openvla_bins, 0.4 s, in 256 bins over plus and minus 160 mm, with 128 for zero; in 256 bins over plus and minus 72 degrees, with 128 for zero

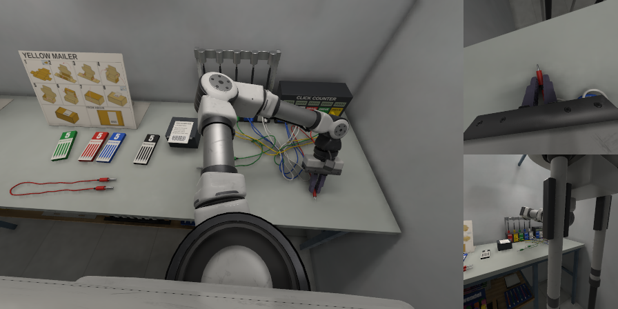R 292 121 614, -5 91 40, -99 -8 7, 11. Base. Head 4 54. Camera 584, 0 -59 -81

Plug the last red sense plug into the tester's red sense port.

128 123 121 128 128 128 0 128 128 128 128 128
